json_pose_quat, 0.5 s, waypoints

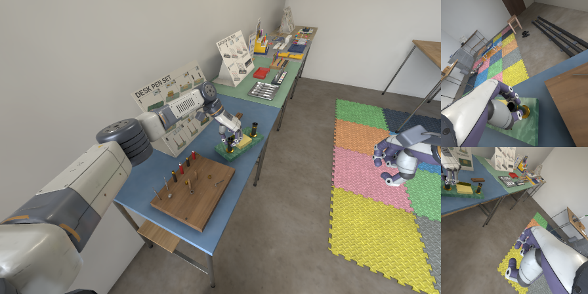R 469 -299 1013, 0 0 -100, 100 0 0, 11, tips 18 28 107, 18 66 108, 6 43 74, -10 40 66, -21 39 59. L 676 94 853, 0 0 -100, 4 100 0, 12, tips 18 -35 124, 24 -59 124, 6 -64 125, -10 -43 56, -22 -41 51. Head 12 44. Camera 129 18 1351, 71 15 -69, 21 -98 0
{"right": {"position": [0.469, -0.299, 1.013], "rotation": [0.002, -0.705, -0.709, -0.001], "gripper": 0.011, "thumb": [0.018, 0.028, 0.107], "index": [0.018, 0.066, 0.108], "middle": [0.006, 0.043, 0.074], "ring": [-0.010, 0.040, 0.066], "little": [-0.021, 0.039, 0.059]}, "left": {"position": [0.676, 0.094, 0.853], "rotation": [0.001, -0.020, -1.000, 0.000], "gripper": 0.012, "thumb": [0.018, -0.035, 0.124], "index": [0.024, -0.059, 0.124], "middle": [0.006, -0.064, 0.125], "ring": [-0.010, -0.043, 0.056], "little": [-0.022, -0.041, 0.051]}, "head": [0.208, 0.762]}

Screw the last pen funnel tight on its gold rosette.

{"right": {"position": [0.470, -0.300, 1.012], "rotation": [0.003, -0.705, -0.709, -0.001], "gripper": 0.012, "ring": [-0.010, 0.041, 0.066]}, "left": {"position": [0.677, 0.091, 0.854], "rotation": [0.000, -0.076, -0.997, 0.004], "gripper": 0.000, "thumb": [0.014, -0.052, 0.117], "index": [0.022, -0.054, 0.123], "middle": [0.006, -0.055, 0.121], "ring": [-0.010, -0.044, 0.055], "little": [-0.021, -0.041, 0.052]}, "head": [0.210, 0.762]}
